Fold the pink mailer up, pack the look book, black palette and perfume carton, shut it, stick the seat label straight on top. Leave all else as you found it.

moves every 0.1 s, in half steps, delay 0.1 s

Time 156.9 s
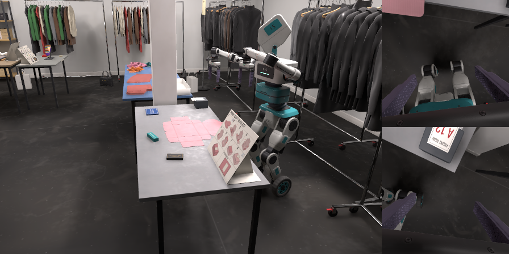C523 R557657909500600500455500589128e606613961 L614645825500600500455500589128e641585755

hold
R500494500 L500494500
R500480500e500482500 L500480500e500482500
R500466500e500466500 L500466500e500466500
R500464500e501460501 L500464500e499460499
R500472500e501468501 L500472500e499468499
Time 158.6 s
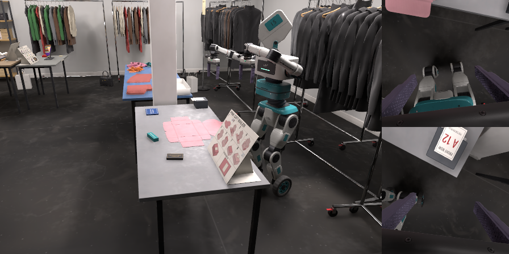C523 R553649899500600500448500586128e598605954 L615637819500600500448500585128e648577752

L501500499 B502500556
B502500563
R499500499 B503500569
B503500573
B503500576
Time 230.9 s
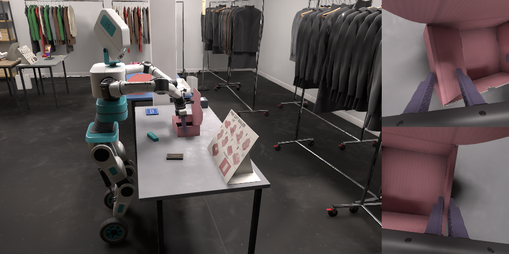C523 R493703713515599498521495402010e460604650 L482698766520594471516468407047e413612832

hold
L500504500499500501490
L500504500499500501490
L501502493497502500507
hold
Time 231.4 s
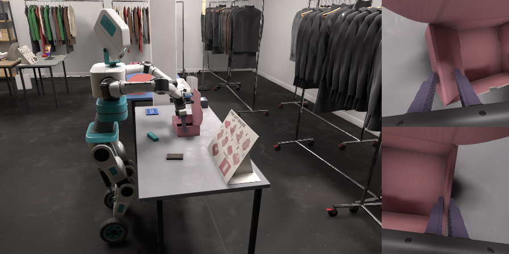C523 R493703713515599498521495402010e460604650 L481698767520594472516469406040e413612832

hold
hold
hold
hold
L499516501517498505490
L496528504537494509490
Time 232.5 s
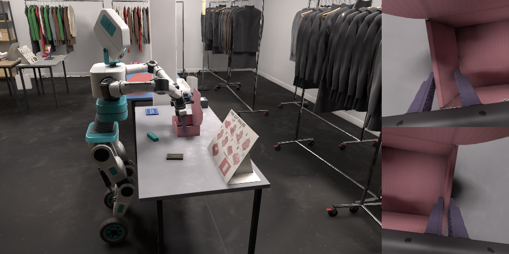C523 R493703713515599498521495402010e460604651 L481703768510598516523513404040e430607809

L498502517510500501500
L497502516503500500500
L497502516
L498504514
hold
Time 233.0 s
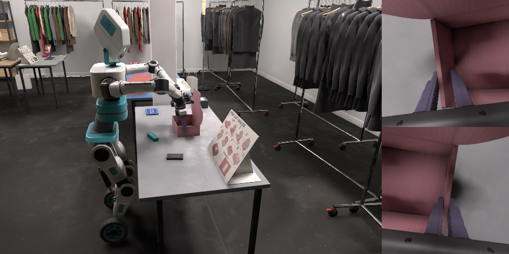C523 R493703714515599499521496402010e460604651 L480702771510597521524518405019e429607810

hold
R500510494493500499516 L500516506517498505500
L499522507529496507500
R500510497501500501500 L499522507523494504500
R501508499506500502500 L499522507511496502500
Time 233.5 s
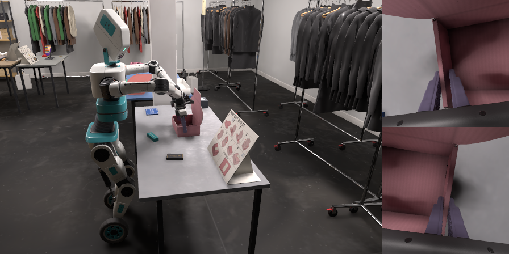C523 R493703714515599500522497402010e460605649 L480702773507595531524529407020e432607804

R503506500503500503500 L499522504
R503494503500500500500 L499522504503498503500
R503470503 L500522500490500499500
R504446501 L500520497477502496510
R503424503 L501518496470504495507e475504553
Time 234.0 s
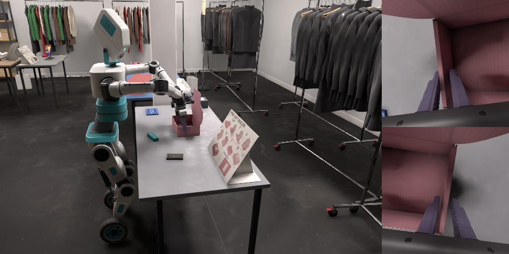C523 R493699714514599503521500402026e459602647 L480703772509596526524523406018e429607809

R500418500 L501514496473502495500
R501446499 L501506493477502496500
L501496493483502495500
R500500500 L501496496491500498500
L501490499
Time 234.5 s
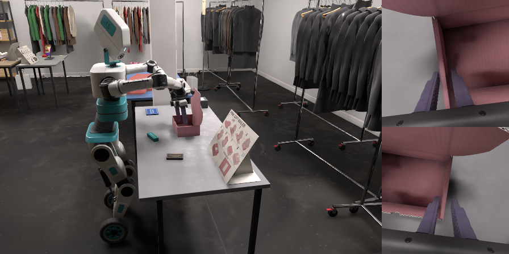C523 R493685714514599503521500402026e458596645 L480704771513599504522501402026e424608819

R500500500 L500468500499500499500
L500444500
L500422500
L496418504500498503540
L479450524499484501540
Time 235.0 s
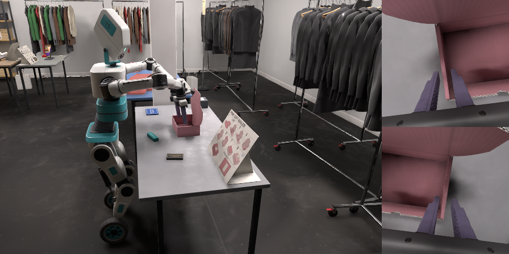C523 R493685714514599503522500402026e458596645 L480690771514599503522499402026e421600822

L456492549496470502540
L436512572495456503540
L426516584493446505540e426498568
L422516588493444505540
L422516588493444505540
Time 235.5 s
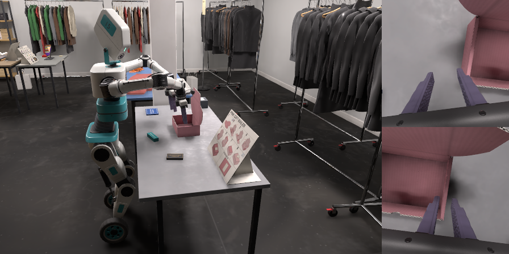C523 R493685714513599503522500402026e458596645 L465688788511599503556496417073e404600839

L420516587493444505540
L420516587495444506527
L420516587495444506500
L422516588495444506500
L422516588498444506500
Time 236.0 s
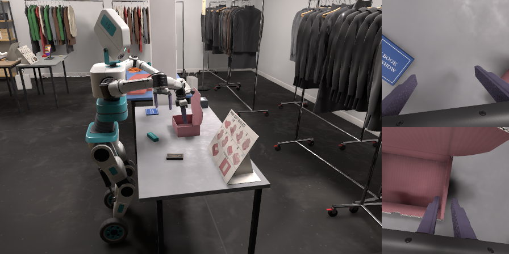C523 R493685714513599503522500402026e458596645 L443693813506600501591495459128e375606852

L422516588499444507500
L424514582498446506500
L431514578499450504500
L443512564500460506500
L458508548500470506500
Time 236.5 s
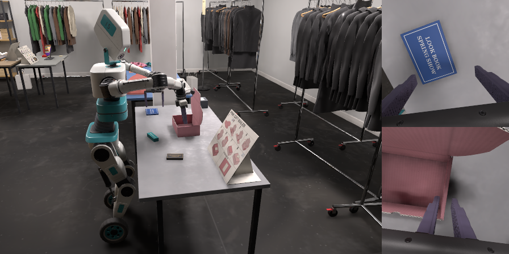C523 R493685714514599503522500402026e458596645 L423697836502600500600498508128e350612853

L477504525500484503500
hold
hold
hold
hold
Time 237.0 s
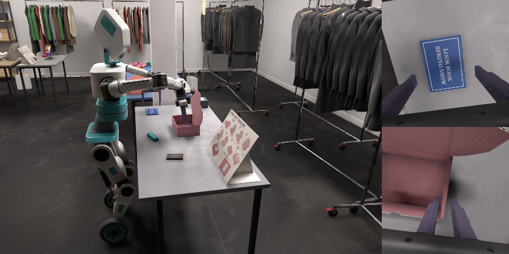C523 R493685714514599503521500402026e458596645 L419697840500600500598500519128e347612852

hold
hold
R499500499
hold
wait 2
L496530504
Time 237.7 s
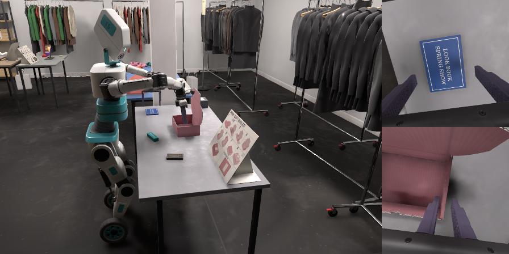C523 R493685713514599503521500402026e458596645 L419697840500600500598500518128e347612852

L494560510500498500500
L495564509
L500550503
L501532499
L500516500501500499460
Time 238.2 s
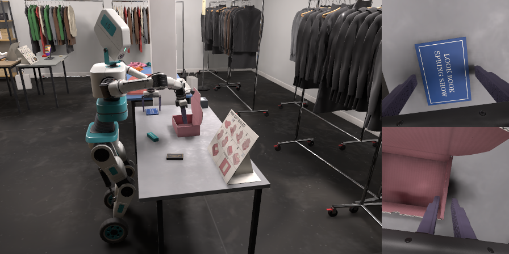C523 R493685713514599503521500402026e458596645 L419711842499600500598501519128e351612853

L499506501501500499460
L500504500500500500460
L500502500500500500460
L500502500500500500460
L500502500500500500490
